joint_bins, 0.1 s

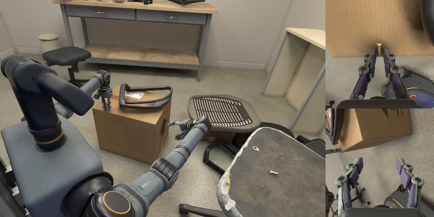R joints 54 -16 43 38 -88 9, 627 111 453, -4 74 -67, 9 -66 -74, 70. L joints 29 53 66 46 -106 10, 468 576 419, -4 -2 -100, 48 -87 0, 15. Torso joints 213. Camera 13 -425 1166, 57 59 -57, 74 -67 5

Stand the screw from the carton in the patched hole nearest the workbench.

128 128 128 128 128 128 169 128 128 128 128 128 128 0 128
